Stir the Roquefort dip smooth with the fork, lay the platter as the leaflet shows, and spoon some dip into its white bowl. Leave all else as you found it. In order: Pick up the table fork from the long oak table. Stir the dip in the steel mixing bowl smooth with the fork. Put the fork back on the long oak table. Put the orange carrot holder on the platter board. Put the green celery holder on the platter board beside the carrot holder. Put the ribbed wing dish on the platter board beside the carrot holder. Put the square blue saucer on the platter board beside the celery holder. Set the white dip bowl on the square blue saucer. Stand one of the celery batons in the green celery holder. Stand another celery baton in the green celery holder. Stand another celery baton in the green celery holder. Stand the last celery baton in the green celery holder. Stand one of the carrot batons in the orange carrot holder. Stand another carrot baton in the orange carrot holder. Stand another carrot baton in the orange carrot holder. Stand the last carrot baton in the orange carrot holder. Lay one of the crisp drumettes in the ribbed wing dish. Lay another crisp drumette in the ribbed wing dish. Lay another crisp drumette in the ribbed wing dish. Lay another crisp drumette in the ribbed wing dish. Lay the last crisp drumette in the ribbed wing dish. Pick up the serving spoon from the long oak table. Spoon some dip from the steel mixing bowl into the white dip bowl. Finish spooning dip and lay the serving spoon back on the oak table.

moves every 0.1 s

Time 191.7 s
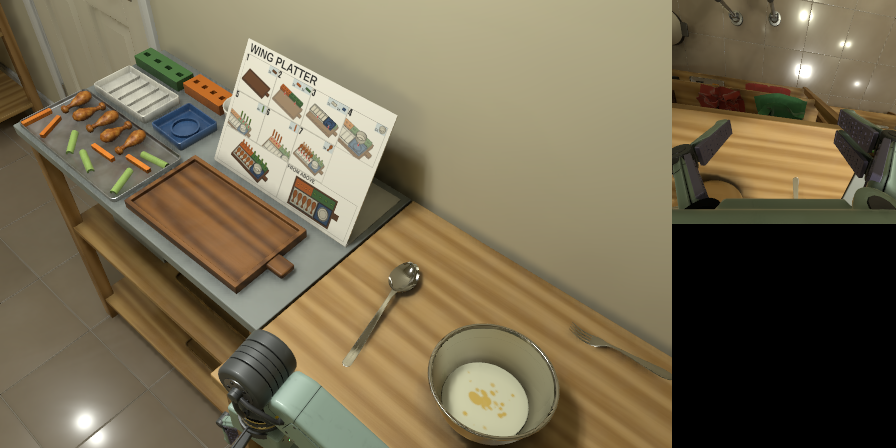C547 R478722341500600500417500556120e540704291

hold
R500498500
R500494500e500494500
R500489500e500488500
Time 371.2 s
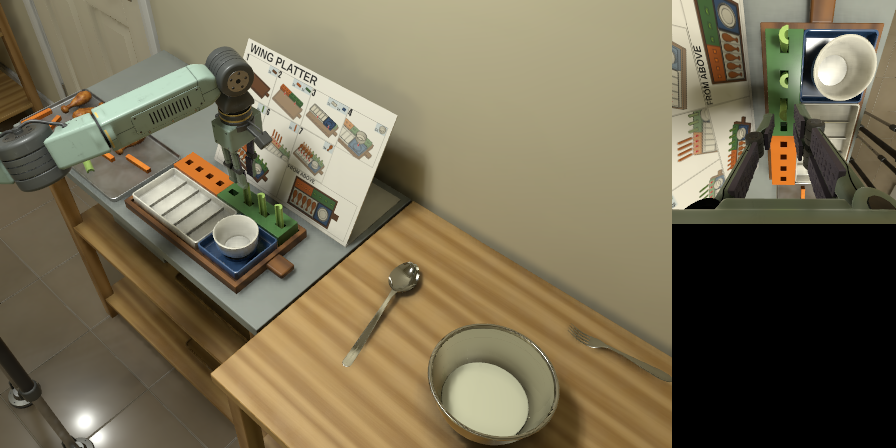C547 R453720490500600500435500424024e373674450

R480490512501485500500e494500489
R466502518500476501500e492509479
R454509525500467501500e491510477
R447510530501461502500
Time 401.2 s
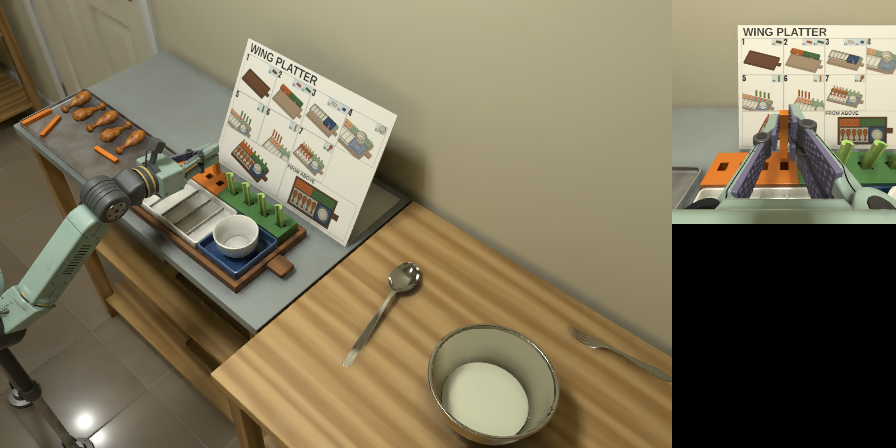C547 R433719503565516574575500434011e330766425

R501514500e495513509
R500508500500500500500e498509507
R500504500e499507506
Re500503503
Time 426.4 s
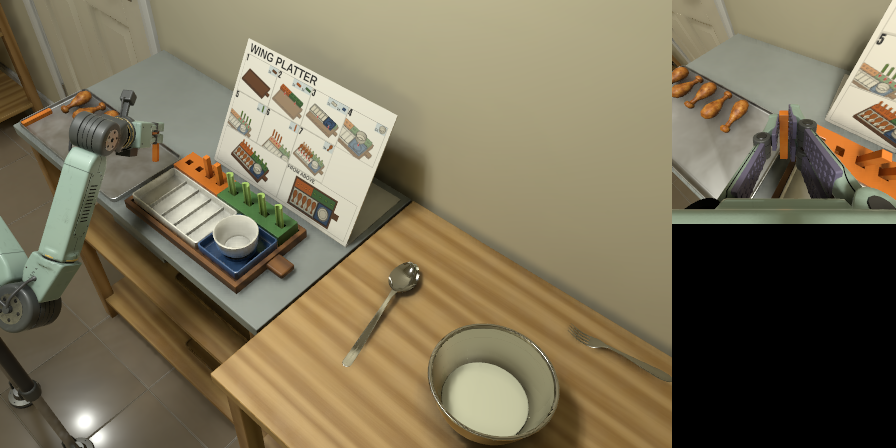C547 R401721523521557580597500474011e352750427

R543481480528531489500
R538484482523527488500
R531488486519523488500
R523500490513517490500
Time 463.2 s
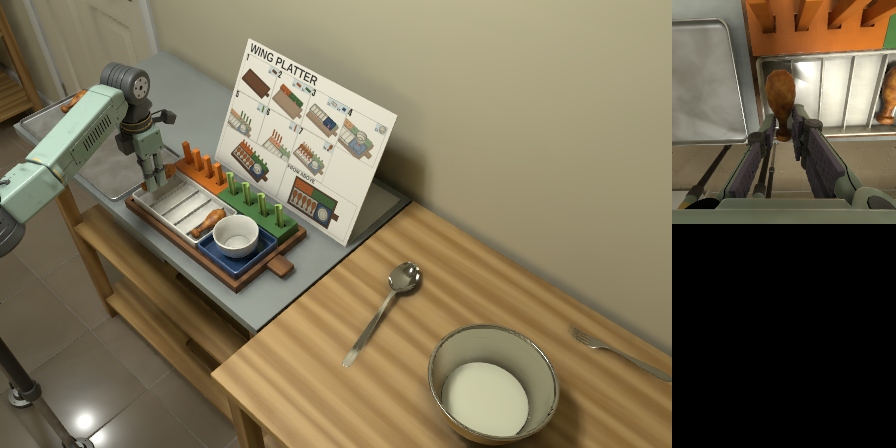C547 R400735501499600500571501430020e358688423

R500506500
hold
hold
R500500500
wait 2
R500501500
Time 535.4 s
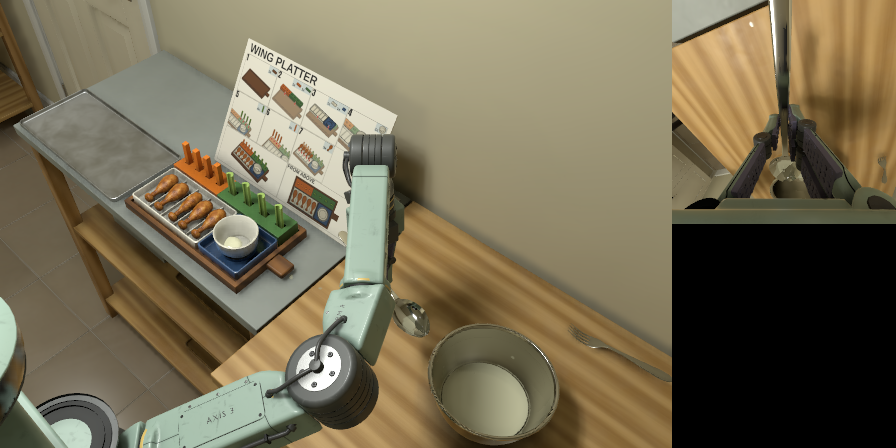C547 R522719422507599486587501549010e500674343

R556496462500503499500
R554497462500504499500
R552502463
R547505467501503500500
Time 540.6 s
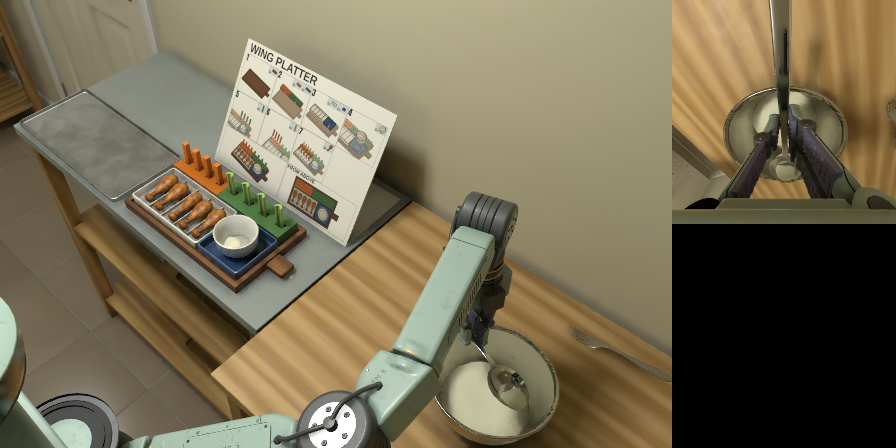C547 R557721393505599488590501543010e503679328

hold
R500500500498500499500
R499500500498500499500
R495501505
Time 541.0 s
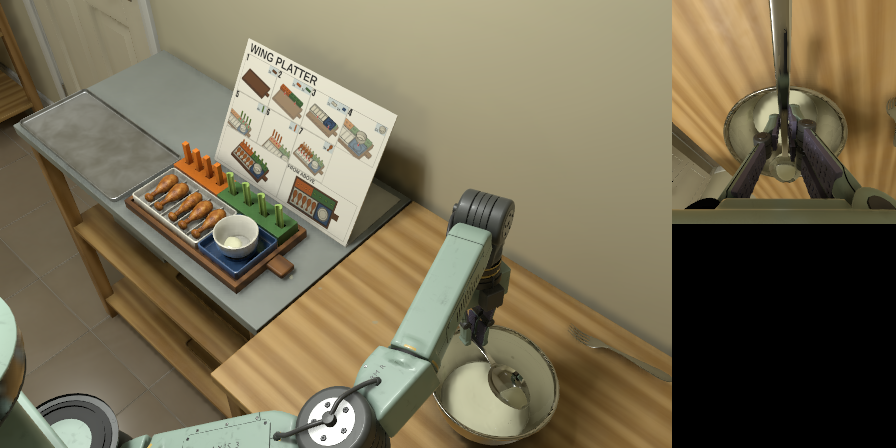C547 R557721394506599485590501543010e503678329

R489500512499499500500
R479499523500498500500
R471499531500498500500
R466499536500497500500
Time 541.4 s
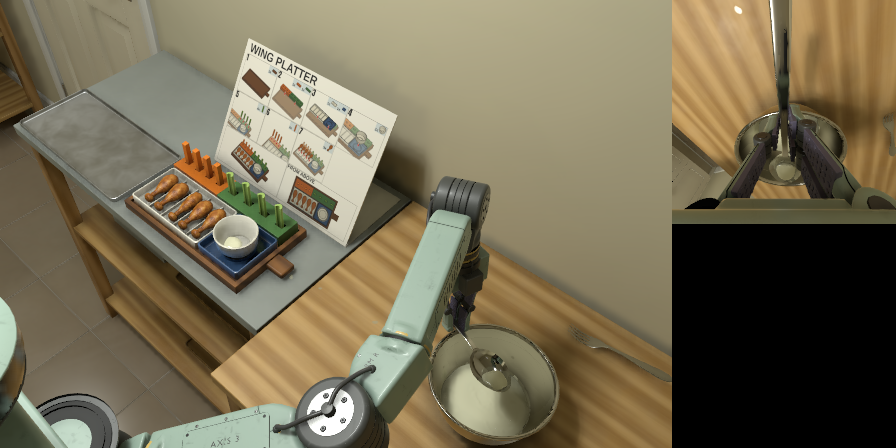C547 R549721402507599485589500545010e503678333

R465499538500497500500
R464498539500498500500
R464498539500498500500
R464499538500497500500
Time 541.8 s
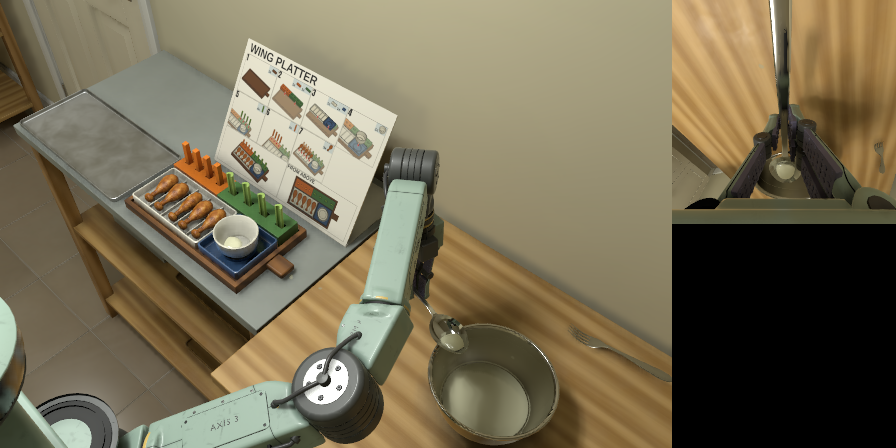C547 R533721419508599485588500548010e501677343

R464500537500497500500
R462499537500497500500
R460498537
R461499535500498500500
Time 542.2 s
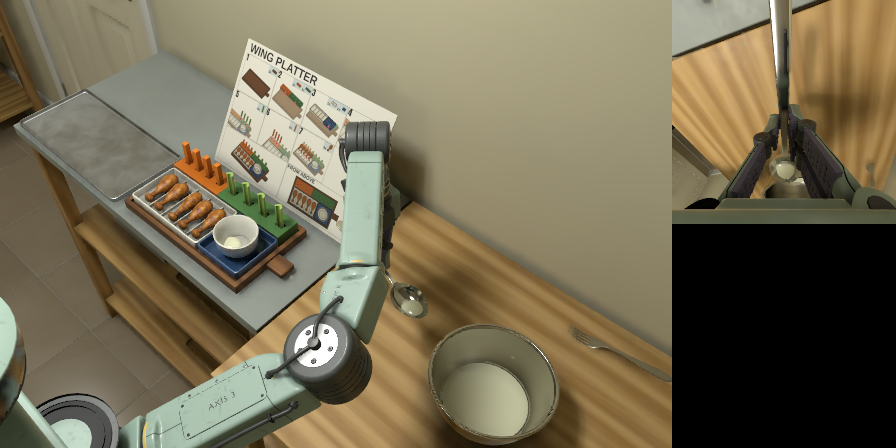C547 R516720435509599485586500552010e498676356

R460499534500497501500
R458499534501497501500
R459499532501498500500
R457499531500497500500
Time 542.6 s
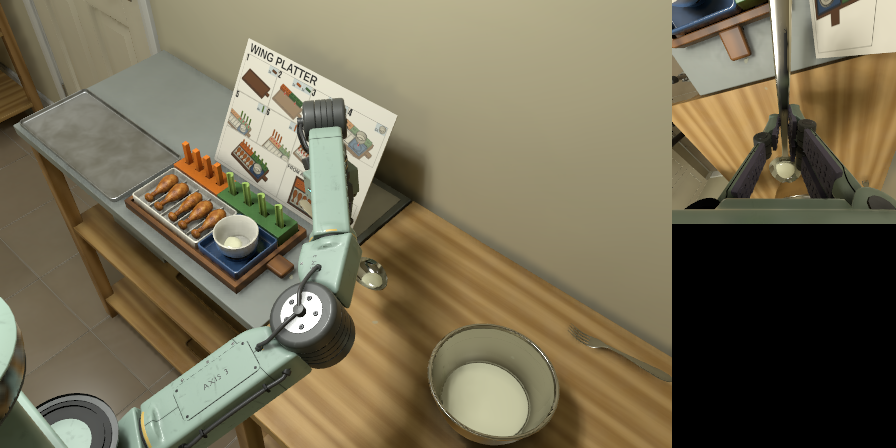C547 R499720449508599486584501555010e492676368

R456499530500497500500
R455499529500497500500
R454499527500498500500
R454499526500498500500
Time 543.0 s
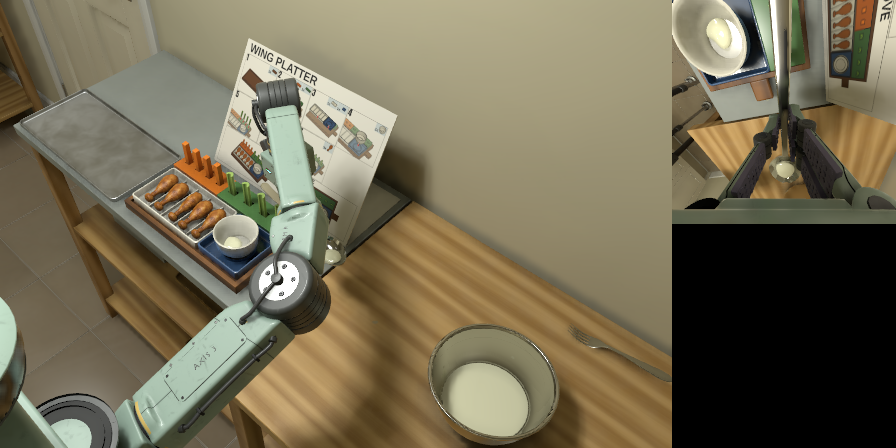C547 R479720461509599486581501558010e484676381

R454499525500498500500
R453499524501497500500
R451499524501497500500
R453499523500497500500
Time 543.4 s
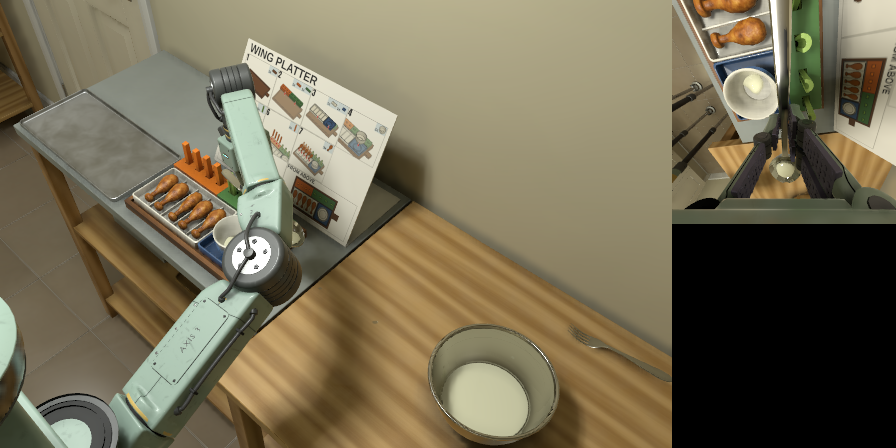C547 R459719471509599487579501561010e473676393

R452499523500498500500
R452499523500498500500
R453499523501497500500
R458502520
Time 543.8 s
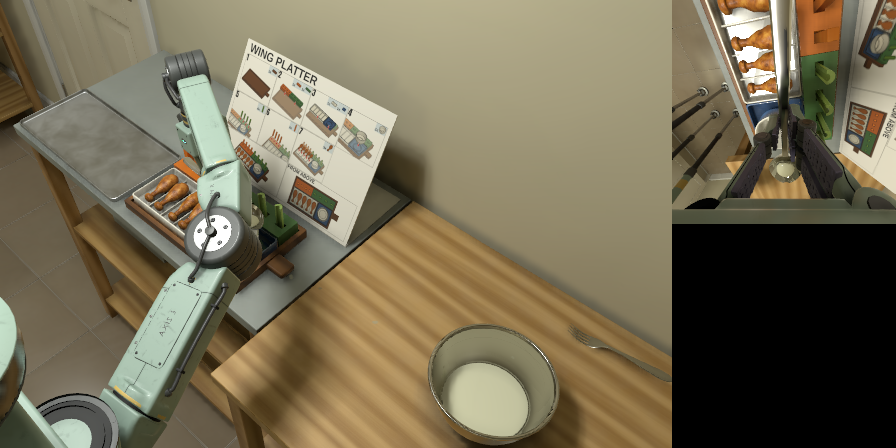C547 R438719481509599487577501564010e457678404

R468504515500498499500
R480508510
R490511505
R497510501
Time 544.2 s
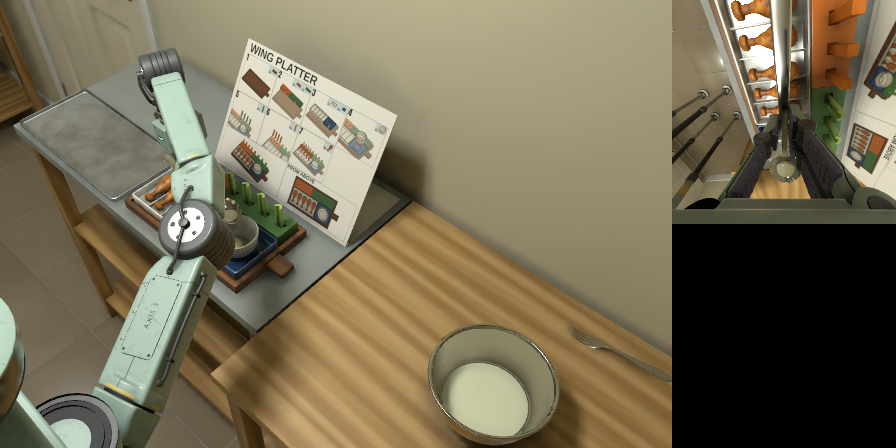C547 R428722486511599487576501565010e448680409

R500505500
hold
R500500500
hold
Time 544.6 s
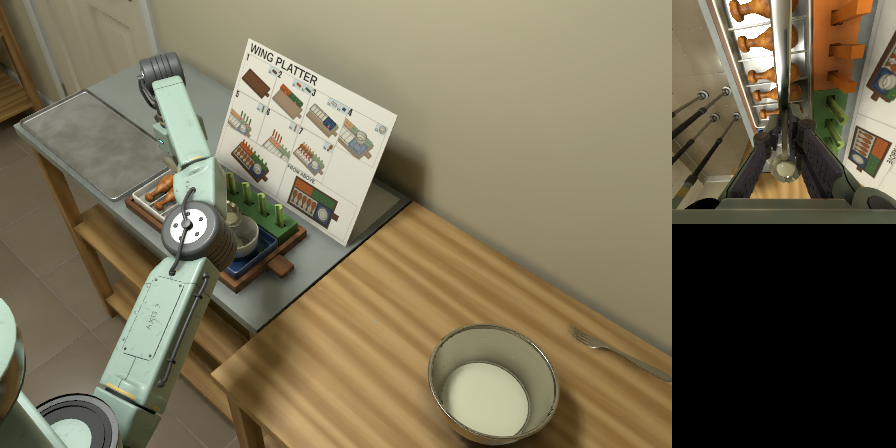C547 R428724486510599487576501565010e449681409

hold
hold
hold
hold
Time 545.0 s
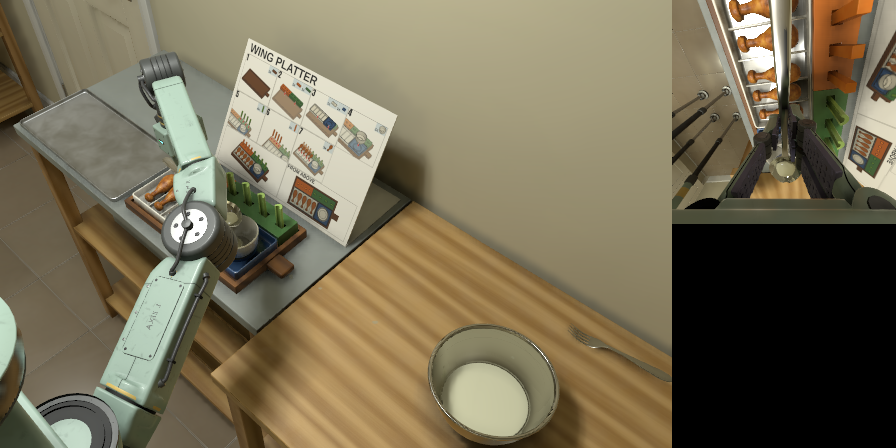C547 R428724486510599487576501565010e449681409

hold
hold
hold
hold
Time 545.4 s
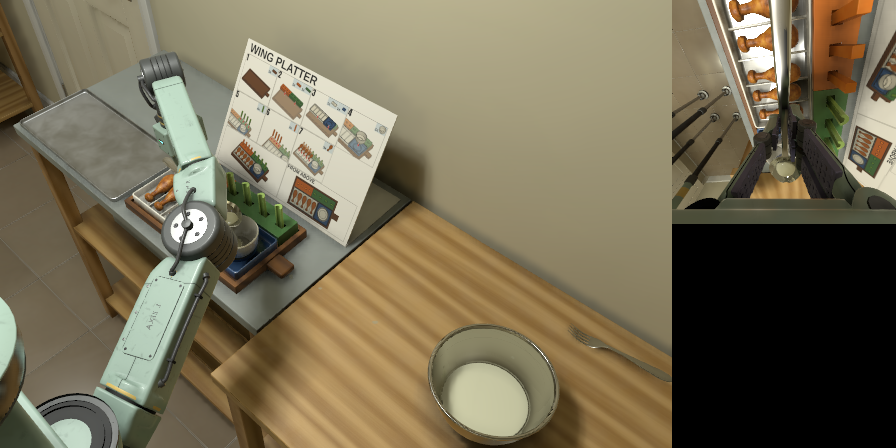C547 R428724486510599487576501565010e449681409

hold
hold
hold
hold
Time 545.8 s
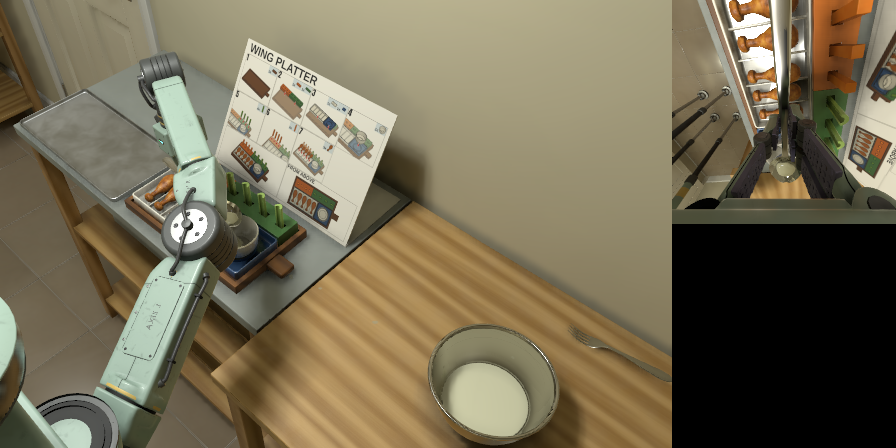C547 R428724486510599487576501565010e449681409

R500498500502500502500
R500497500505500504500
R502493499509500508500
R502490498513500512500
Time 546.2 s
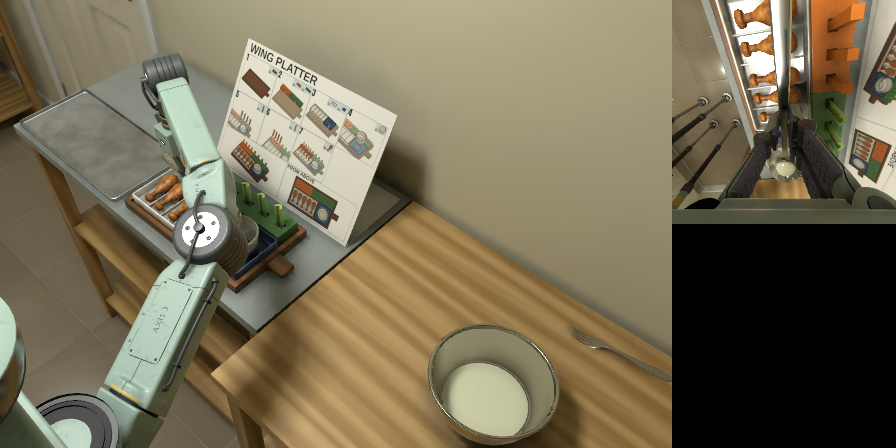C547 R428723486505600494576500565010e455680406

R503486497517500516500
R504483495521500520500
R511480489525501523500
R517478481526501525500
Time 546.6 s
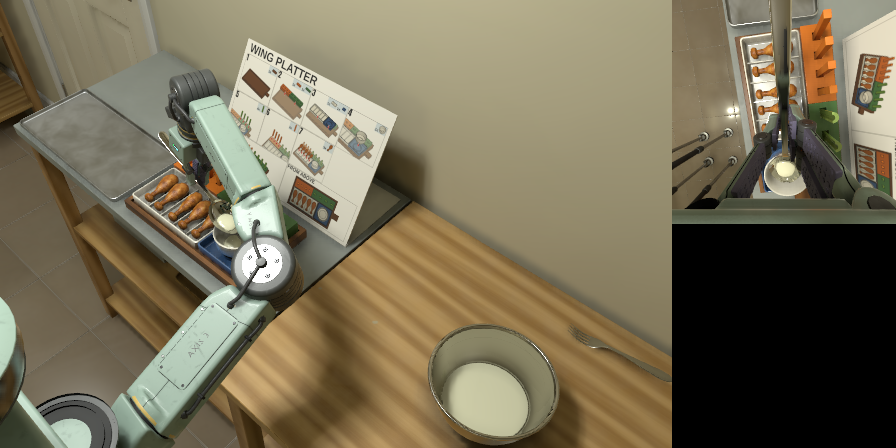C547 R430716483478595524576501565010e480682389

R519477478525500524500
R517479480522499521500
R515482483519499518500
R513485486516499515500
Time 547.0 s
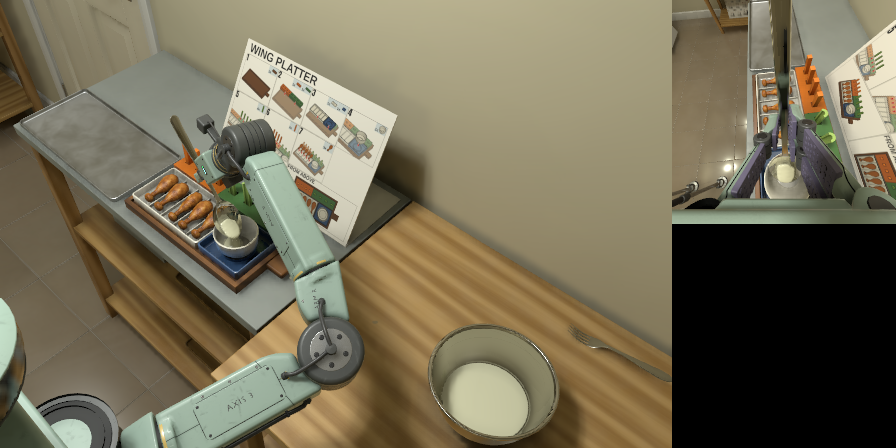C547 R438707475452571552575503566010e500698366

R511488489514500512500
R509491492511500509500
R506494494507500506500
R503496496504500504500
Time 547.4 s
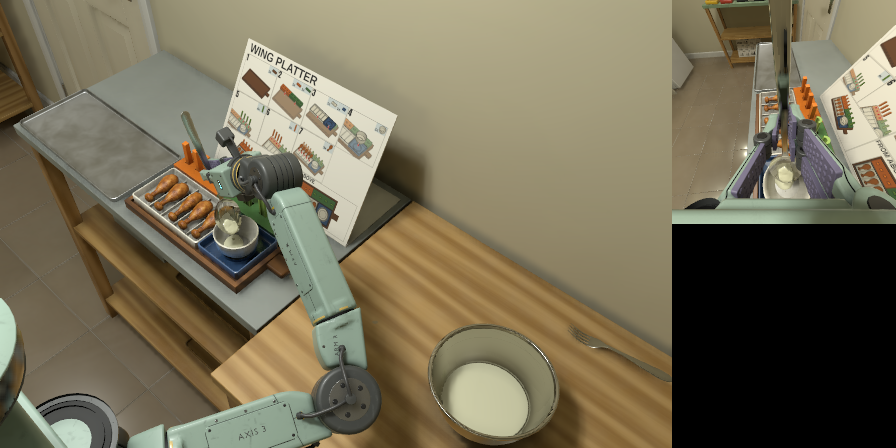C547 R442703471443553562575502567010e504711357

hold
R501500500
R501500500500500501500
R500500500500500500500
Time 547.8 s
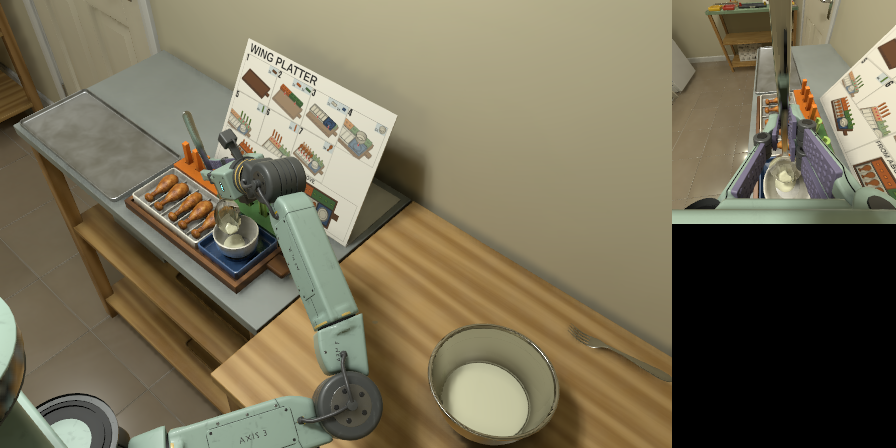C547 R442703470442551563574503567010e505712356

R498502502498500498500
R495505505494500495500
R491510510488500490500
R487514514483500485500
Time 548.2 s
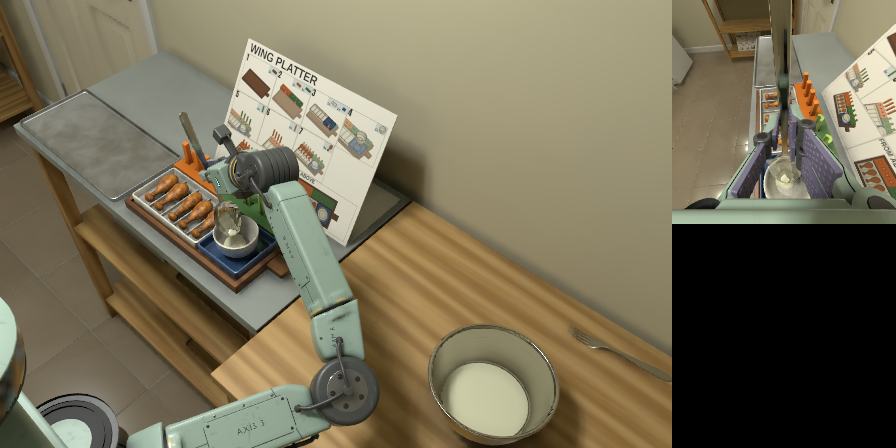C547 R440705473446561558575503567010e503705361

R483518519477500480500
R481521522473500476500
R479522523472500474500
R480522522472500473500
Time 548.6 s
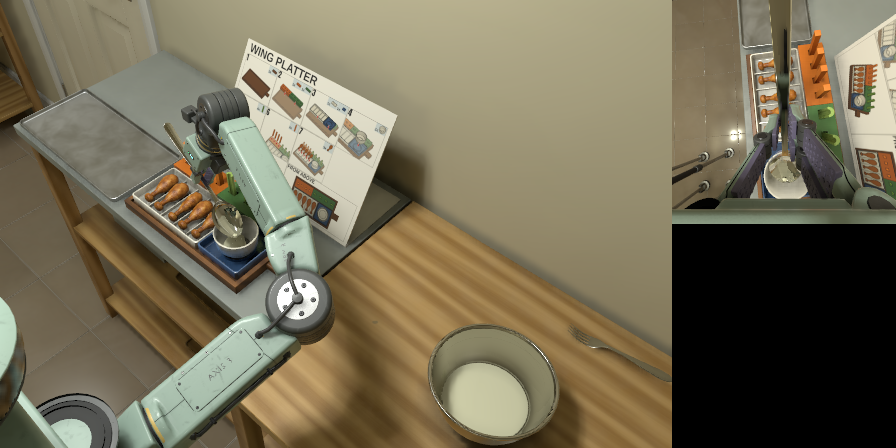C547 R432714481471591528575504566010e485684385

R486522516473500474500
R494522507475500476500
R509518494481501481500
R523513483486502486500
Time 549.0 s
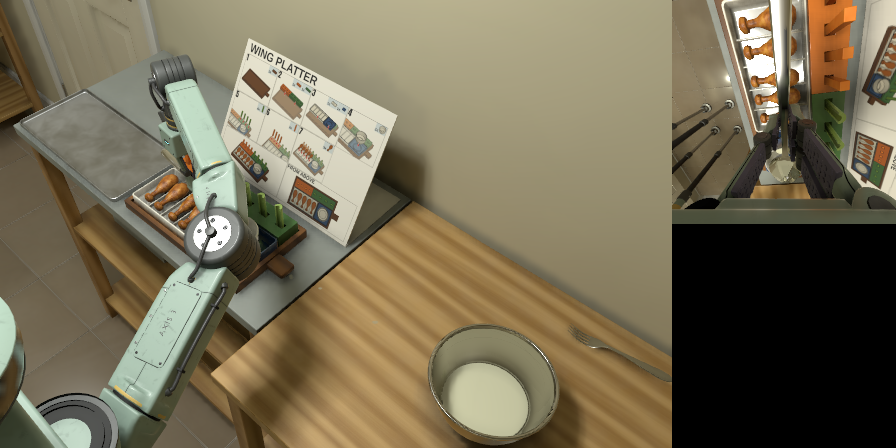C547 R430723484504600494576501565010e457679404

R539506473492502492500
R550500466497503497500
R557496460499504500500
R556495460499503501500
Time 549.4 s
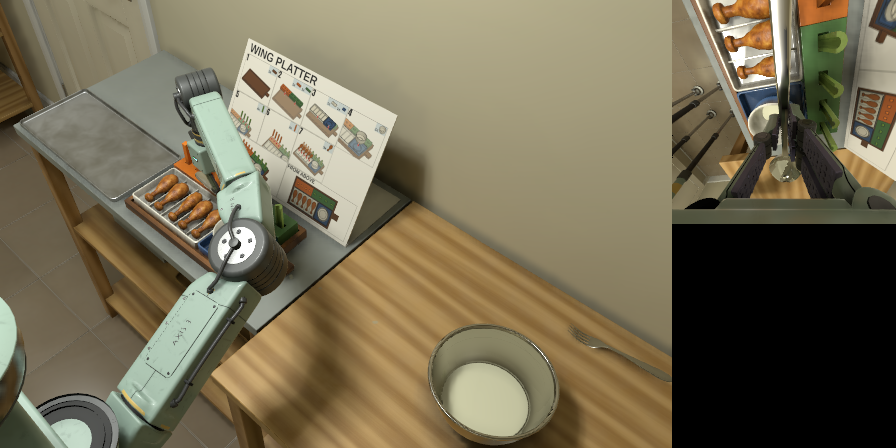C547 R450723471510599487579500562010e471676394

R557497460499503501500
R556497461499504501500
R556496461499504500500
R554496462500503500500
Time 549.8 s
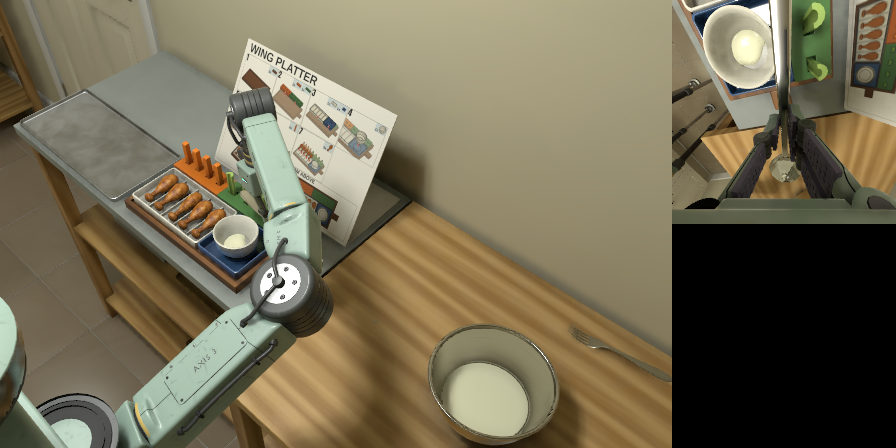C547 R474722455509599486582500557010e487674375

R556496461500503500500
R557496460500504500500
R555497462499503500500
R555497462499503500500
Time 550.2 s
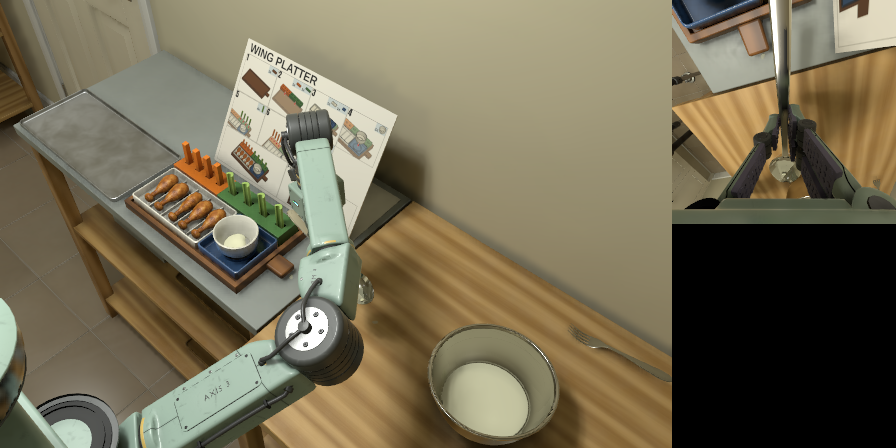C547 R498720438508599487584500554010e496674357

R557496461500504500500
R555496461500504500500
R554496462499503500500
R554497462499503500500
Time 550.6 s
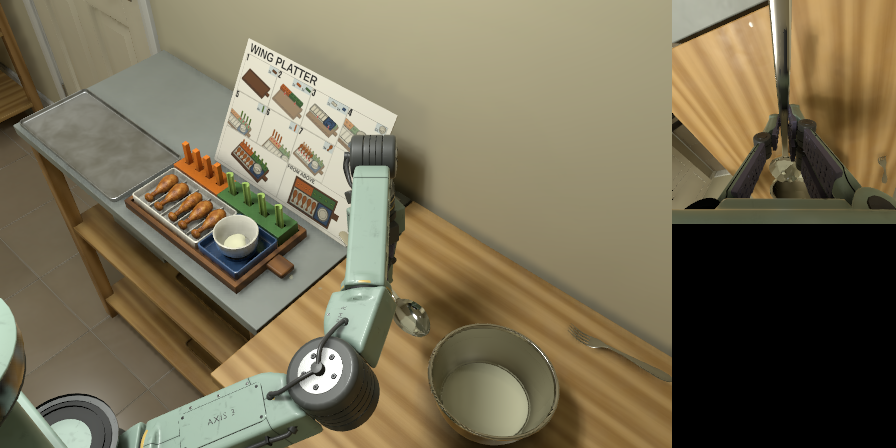C547 R522719422507599486587501549010e501675343

R556497461500503499500
R556497461500504499500
R554501462500504499500
R548506467501503500500
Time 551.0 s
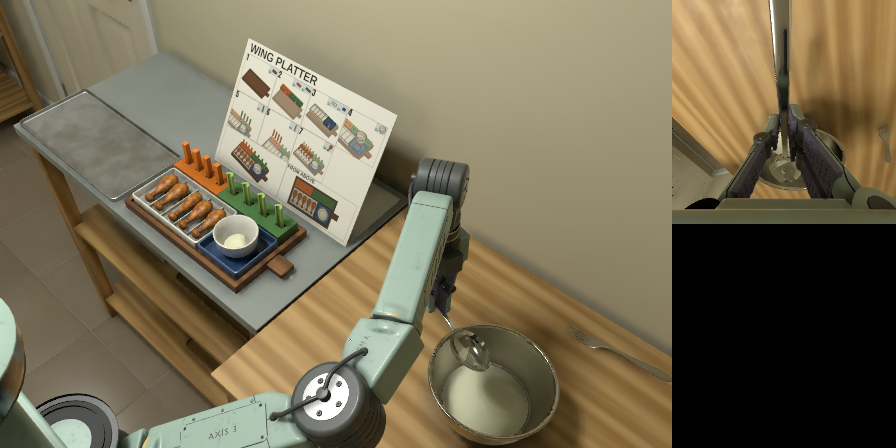C547 R546718406506599486590501544010e502676335

R528501483507501503500
R506491500514500506500
R496484507515500507500
R496484506513500507500
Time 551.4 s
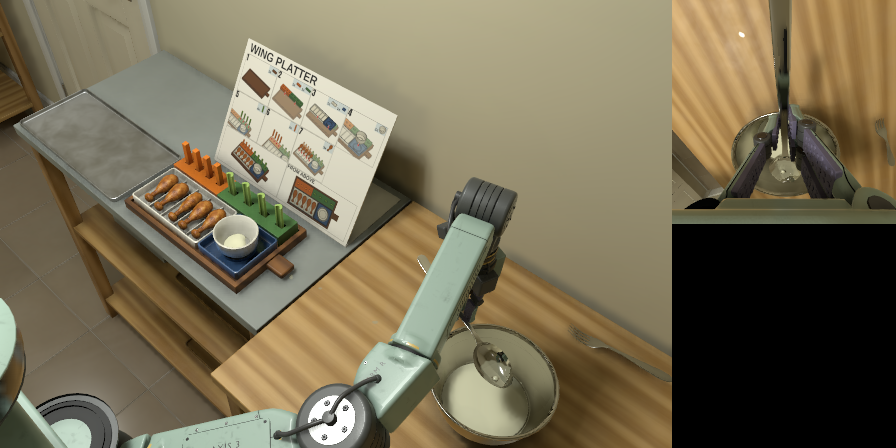C547 R552716402498600502590501544010e503679330

R498487505510500505500
R499491503507500503500
R499495502504500502500
hold
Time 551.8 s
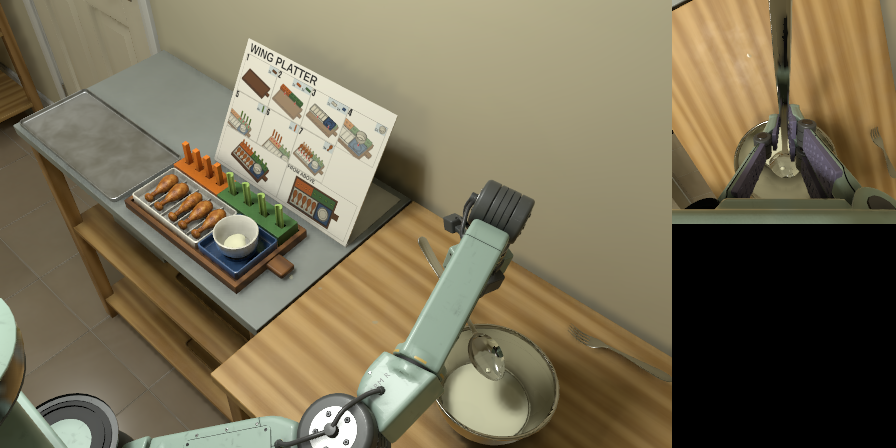C547 R552712404492599513590501544010e504680328

hold
hold
hold
hold
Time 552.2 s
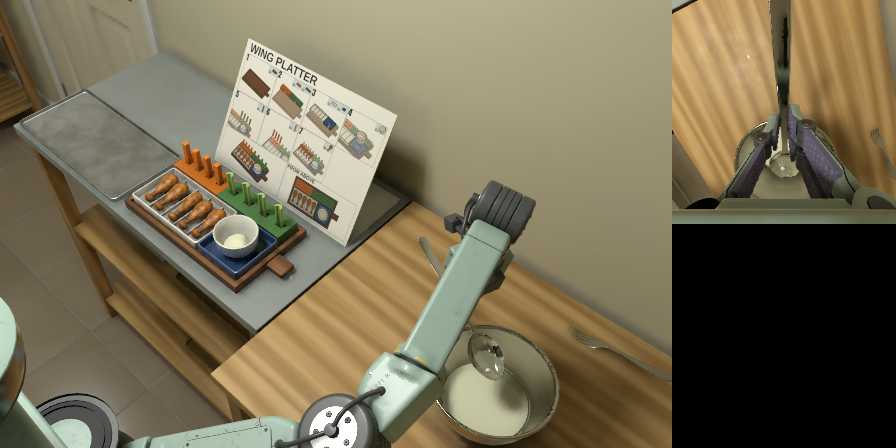C547 R552712404492599514590501544010e504680328

hold
R500499500502500501500
R501500499505500502500
R502501496509500505500
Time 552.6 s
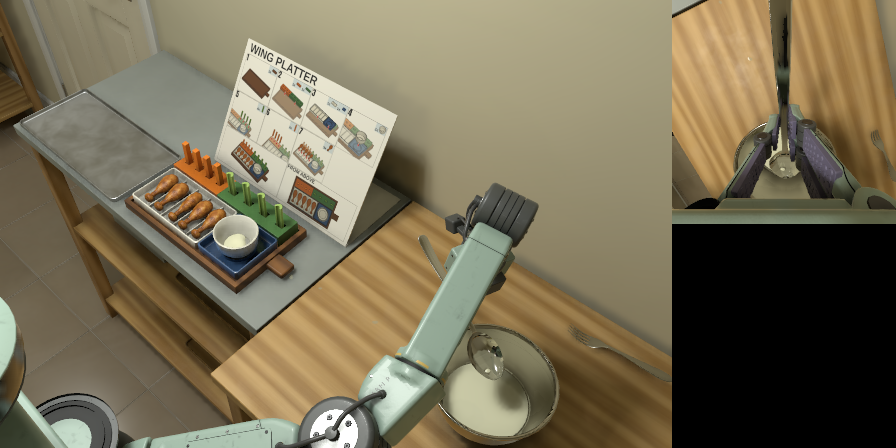C547 R552712404490598517590501544010e504681327

R502502495514500507500
R503502493519501510500
R504502492522500512500
R504501492523500512500
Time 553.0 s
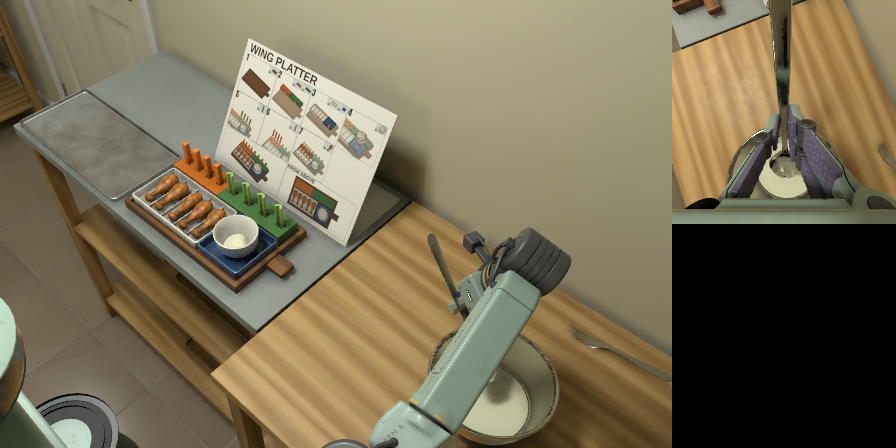C547 R553713401477588541590503544010e506690317

R504501492523500511500
R503501493520500509500
R503503494516500508500
R502509496511500506500
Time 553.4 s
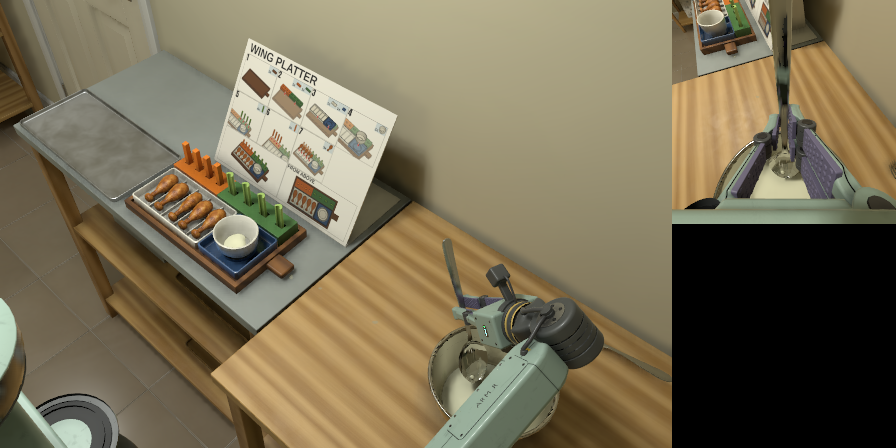C547 R555713398466569564589503545010e506703310

R501515498507500504500
R500515500
R501513499499500499500
R503515494488500494500
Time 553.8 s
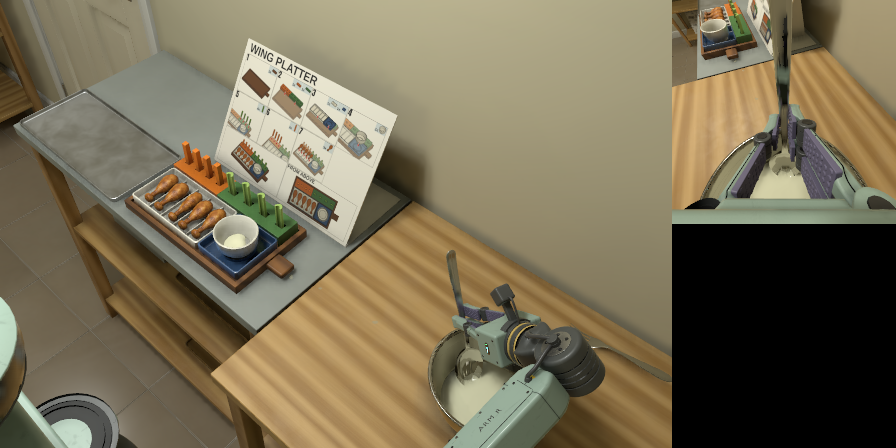C547 R555719398464564568589503545010e506709308

R505521488477500489500
R508524484471500486500
R509524482471500485500
R507512487473500486500
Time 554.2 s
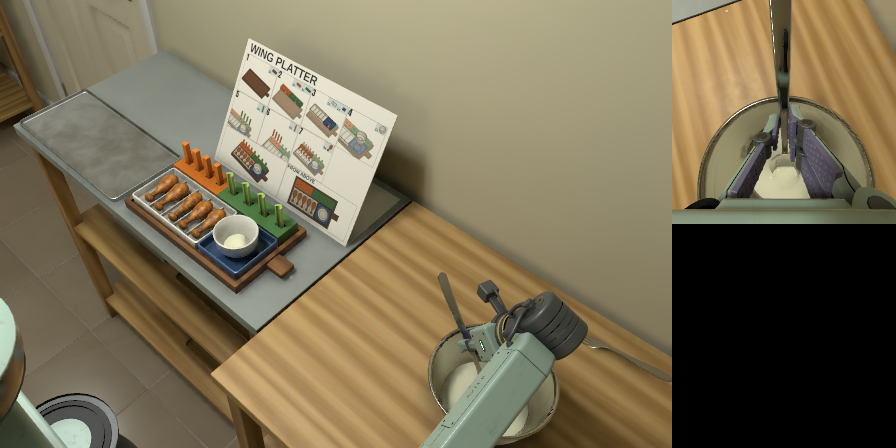C547 R558729392479590539590502544010e506699310

R504499493473500487500
R500489500471500486500
R497484506472500486500
R495482510479500489500
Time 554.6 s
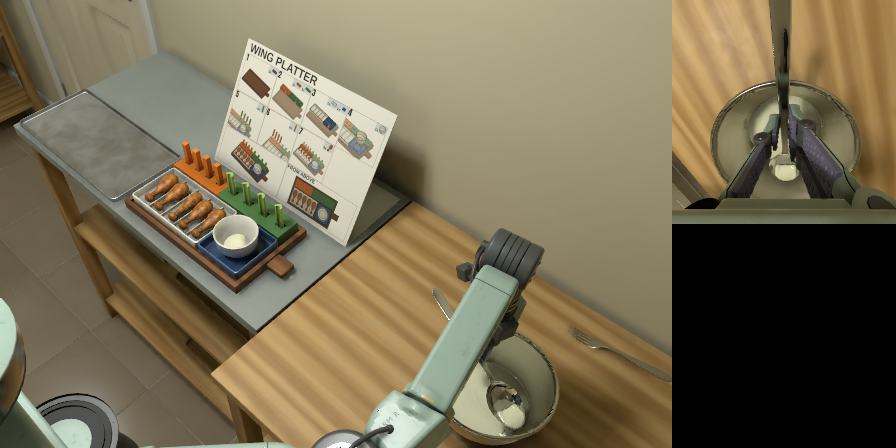C547 R559726391499600500590501543010e505685321

R494483510488500494500
R496489507495500497500
R499495503498500499500
R500498500
